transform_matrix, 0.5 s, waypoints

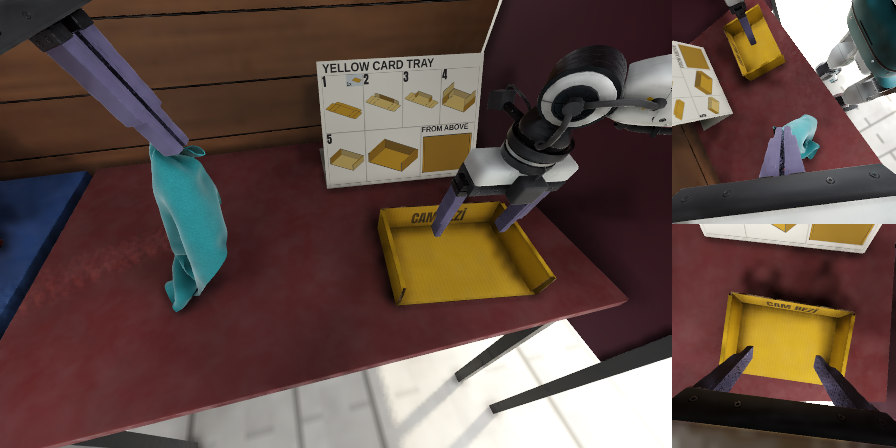R 471 -242 123, 15 2 -99, 9 -100 0, 110. L 423 187 326, 8 -31 -95, -97 19 -15, 3. Base. Head 0 49. Camera 148 0 495, 66 0 -75, 0 -100 0
right matrix: 0.985 0.092 0.149 0.471 0.090 -0.996 0.016 -0.242 0.150 -0.002 -0.989 0.123; gripper: 0.110
left matrix: -0.230 -0.969 0.085 0.423 -0.931 0.194 -0.308 0.187 0.282 -0.150 -0.948 0.326; gripper: 0.003
base: 0.000 0.000 0.000
head: -0.001 0.850

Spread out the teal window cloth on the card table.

right matrix: 0.984 0.092 0.149 0.471 0.090 -0.996 0.017 -0.242 0.150 -0.003 -0.989 0.123
left matrix: -0.249 -0.960 0.129 0.449 -0.873 0.164 -0.459 0.097 0.420 -0.227 -0.879 0.405; gripper: 0.000
head: -0.002 0.848
